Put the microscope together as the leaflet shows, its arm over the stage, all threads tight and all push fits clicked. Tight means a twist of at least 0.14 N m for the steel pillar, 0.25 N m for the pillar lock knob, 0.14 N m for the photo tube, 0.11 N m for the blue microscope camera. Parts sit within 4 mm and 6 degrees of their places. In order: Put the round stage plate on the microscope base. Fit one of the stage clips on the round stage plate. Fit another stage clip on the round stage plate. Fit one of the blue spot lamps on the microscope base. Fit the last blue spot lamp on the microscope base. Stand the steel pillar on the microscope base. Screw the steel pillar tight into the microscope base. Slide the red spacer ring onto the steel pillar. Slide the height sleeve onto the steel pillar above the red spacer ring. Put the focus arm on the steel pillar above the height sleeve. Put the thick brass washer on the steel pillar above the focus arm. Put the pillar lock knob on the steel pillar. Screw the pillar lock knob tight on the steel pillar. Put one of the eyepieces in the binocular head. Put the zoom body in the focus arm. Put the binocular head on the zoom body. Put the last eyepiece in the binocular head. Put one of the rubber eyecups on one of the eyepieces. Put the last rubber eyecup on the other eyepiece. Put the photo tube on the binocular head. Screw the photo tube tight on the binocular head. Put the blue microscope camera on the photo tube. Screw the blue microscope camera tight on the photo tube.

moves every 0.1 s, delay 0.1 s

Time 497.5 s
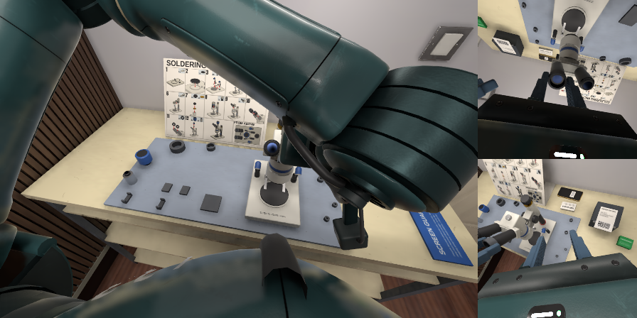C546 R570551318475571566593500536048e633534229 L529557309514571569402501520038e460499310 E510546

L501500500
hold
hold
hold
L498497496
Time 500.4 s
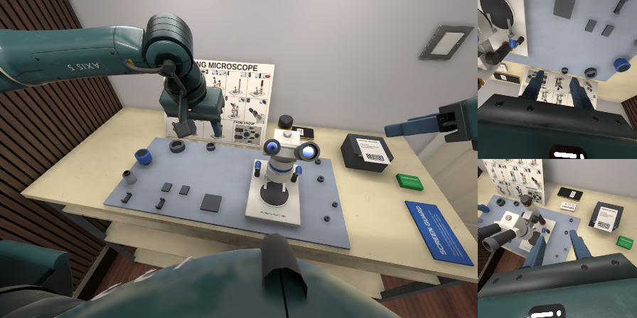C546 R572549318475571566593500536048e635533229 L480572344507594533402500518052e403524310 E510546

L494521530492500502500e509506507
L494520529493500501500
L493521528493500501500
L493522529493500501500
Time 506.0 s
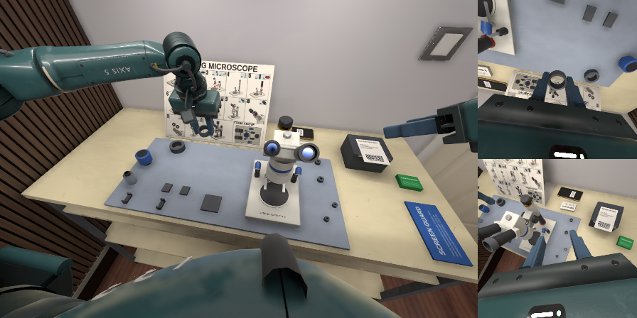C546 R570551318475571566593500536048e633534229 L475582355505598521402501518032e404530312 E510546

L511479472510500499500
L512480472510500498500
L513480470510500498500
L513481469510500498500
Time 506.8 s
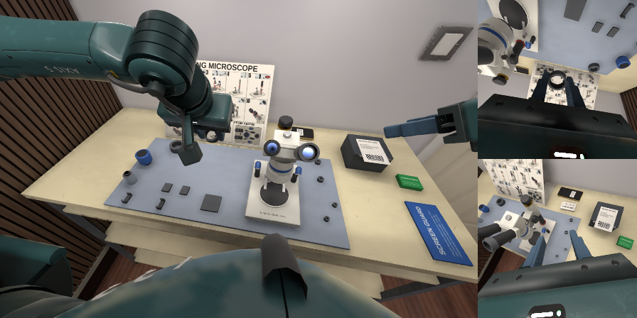C546 R570551318475571566593500536048e633534229 L485564329510586551402500518032e404518310 E510546

L515483470510500499500
L519486474509500499500
L523488478507501499500
L529491482506501499500e541479503
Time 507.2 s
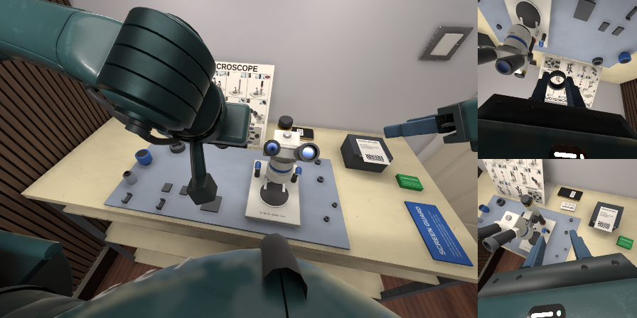C546 R570551318475571566593500536048e633534229 L493557317512577562402500518032e416510312 E510546

L533493485505501498500e545481502
L533494487504501499500e543485501
L531494489503501499500
L526499494502501499500
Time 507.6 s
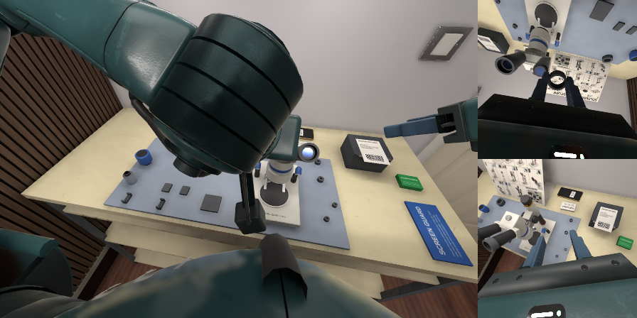C546 R570551318475571566593500536048e633534229 L506554310513572568402500519032e434502313 E510546

L520503500
L511506504
L505506506
hold
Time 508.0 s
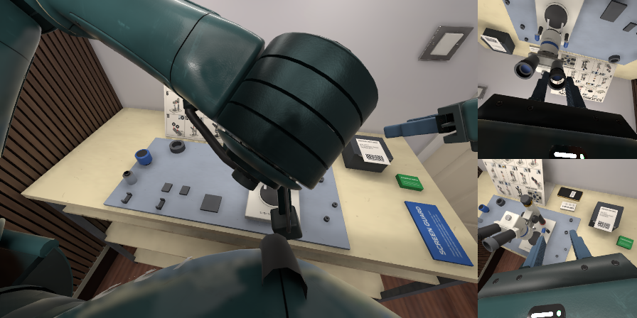C546 R572550318475571566593500536048e635533229 L515554311514572568402501520032e446500313 E510546

L500501501501500500500
hold
hold
hold
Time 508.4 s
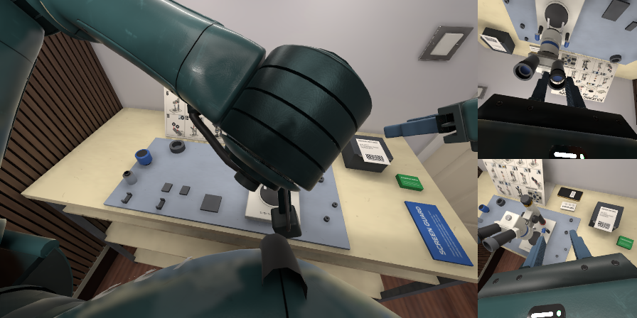C546 R572550318475571566593500536048e635533229 L516555311515571569402501520032e446500314 E510546

L500501500
L500502500
hold
L500501501
L500501501
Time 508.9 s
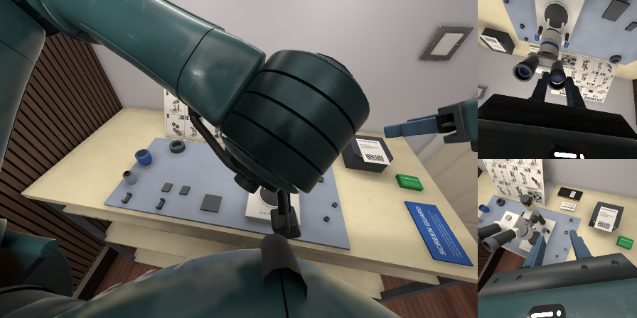C546 R572550318475571566593500536048e635533229 L516555311515571569402500520032e446501314 E510546

L500501501
L500501501
hold
L500501501
L500501501
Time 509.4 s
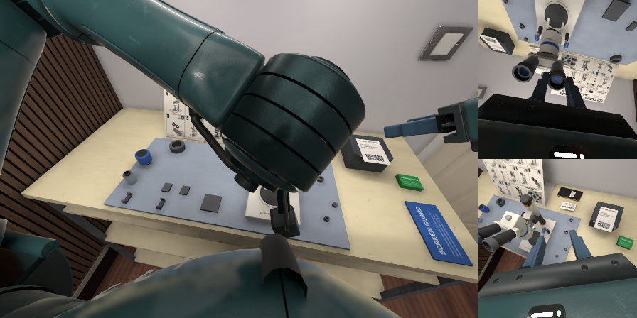C546 R572550318475571566593500536048e635533229 L516556312515571569402501520032e446501314 E510546

L500501501
L500501501
L500501501
L500501501
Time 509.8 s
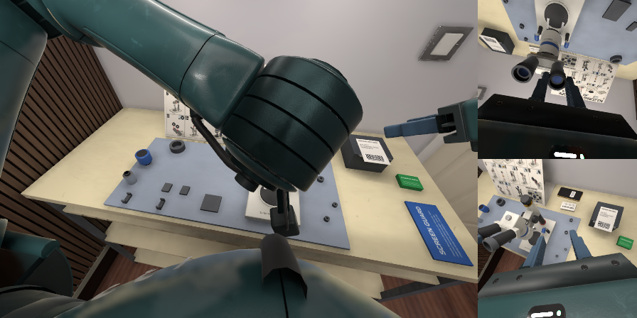C546 R572550318475571566593500536048e635533229 L516556312515571569402501520032e446501314 E510546

L500501501
L500501501
hold
L500502502
hold
L500500500
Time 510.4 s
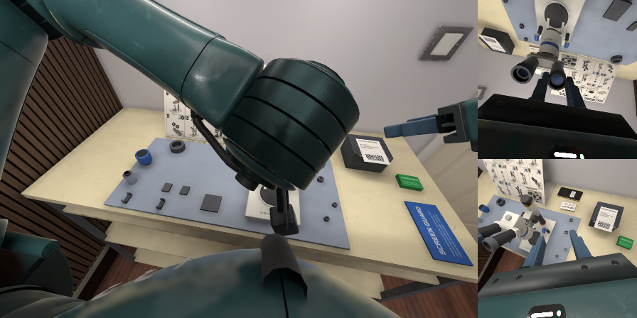C546 R570551318475571566593500536048e633534229 L514558312515571569402501520032e444503314 E510546

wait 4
L500500500500500500515
hold
hold
hold
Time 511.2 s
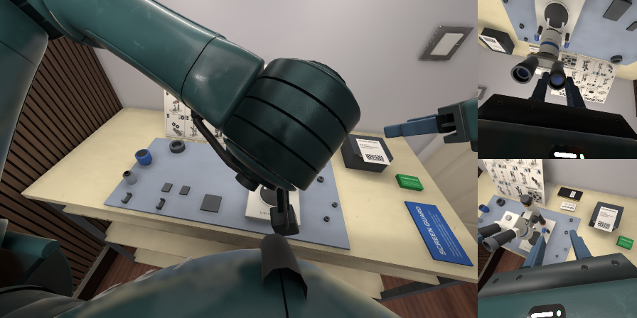C546 R572550318475571566593500536048e635533229 L516556312515571569402501520032e446502314 E510546

hold
hold
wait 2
L499497497
L498493493
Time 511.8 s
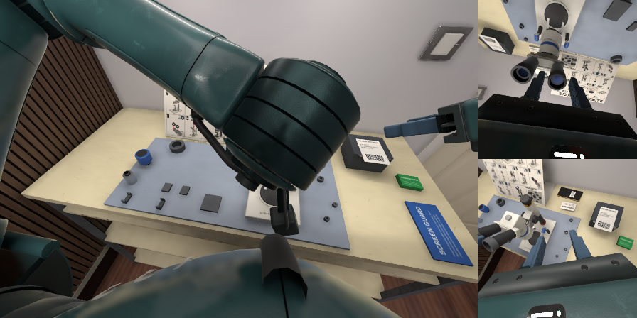C546 R572550318475571566593500536048e635533229 L516556312515571569402501520047e446502314 E510546

L498489489
L497486487500500500505
L490487488499500500500e491485491
L481491493497500501500e479483489
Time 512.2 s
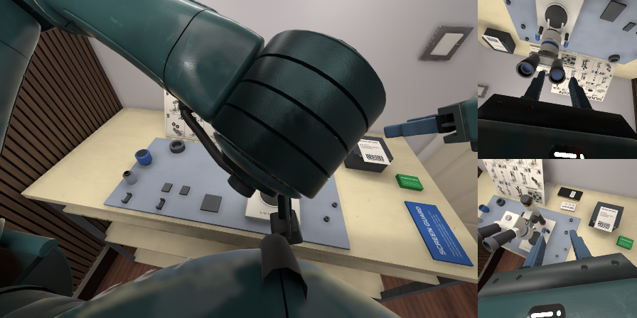C546 R572550318475571566593500536048e635533229 L515552308515571569402501520048e446499313 E510546

L472497501496499501500e465494494
L465503508495499501500e455508499
L462504510494499501500
L462504510494499501500
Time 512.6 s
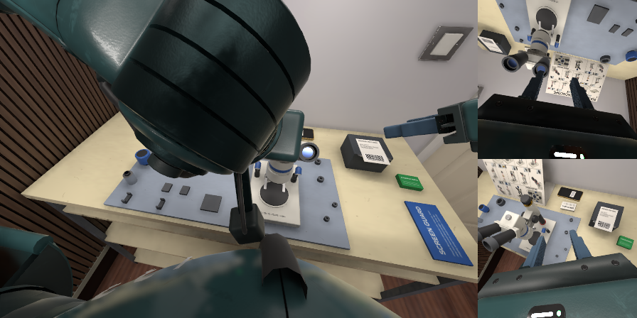C546 R572550318475571566593500536048e635533229 L504550308514575565402501520052e433496310 E510546

L463508511493499502500
L465512512493500502500
L466514513493500502500
L467515513492499502500
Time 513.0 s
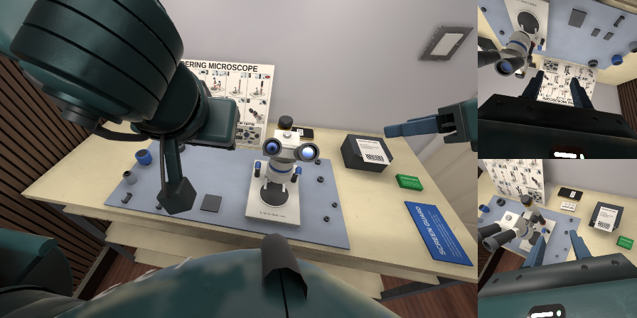C546 R570551318475571566593500536048e633534229 L486555313512581557402501519052e409507307 E510546

L467515513492499502500
L467515513492500501500
L466517512492500501500
L465518512492500502500
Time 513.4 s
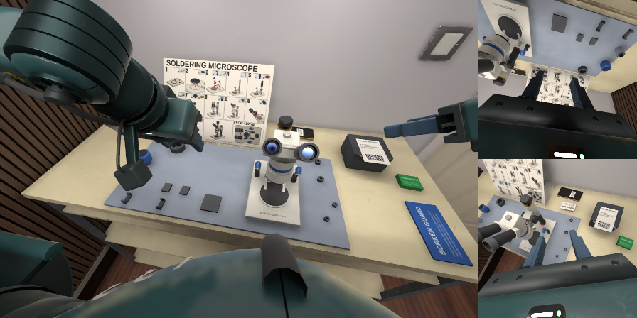C546 R570551318475571566593500536048e633534229 L471561318510588547402501519052e391519300 E510546

L467518513492500502500
L468517513492500502500
L467517514492500502500
L466517515492500502500
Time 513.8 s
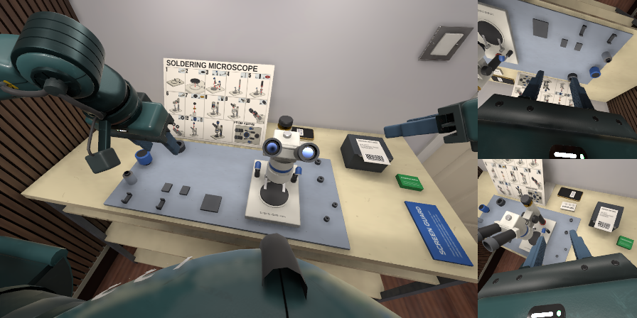C546 R570551318475571566593500536048e633534229 L457569324508593536402501519052e380529289 E510546

L467516514492499502500
L469516513492499502500
L468516513492500502500
L466517513492500501500
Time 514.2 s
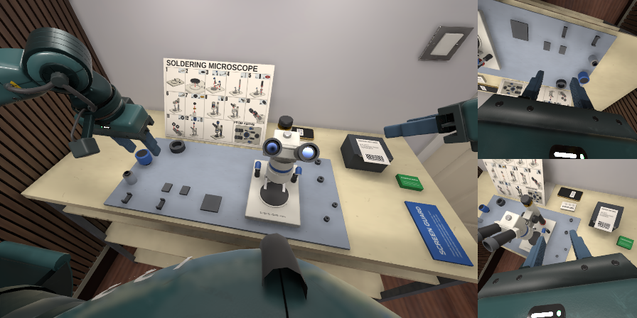C546 R570551318475571566593500536048e633534229 L442576330505597524402501518052e374534281 E510546

L465517513492500501500
L466517513493500502500
L469520513493500502500
L472522513493500502500
